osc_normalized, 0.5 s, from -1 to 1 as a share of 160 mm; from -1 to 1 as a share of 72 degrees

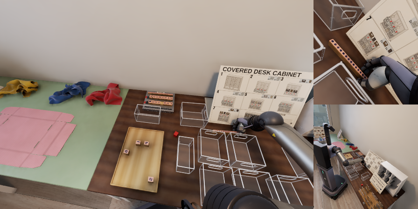R 291 -520 24, -18 8 -98, 89 -42 -20, 22, tips 12 22 104, 20 56 105, 5 56 105, -8 34 55. Base. Head -20 49. Camera 123 -29 612, 62 -22 -76, -34 -94 0

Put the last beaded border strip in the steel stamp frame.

[0.000, 0.000, 0.000, 0.000, 0.000, 0.000, 1.00, -0.002, 0.021, 0.000, 0.000, -0.042, 0.001, 0.000, -0.042, 0.001, 0.000, 0.000, 0.000, 0.000, 0.000, 0.000, 0.000, 0.000]
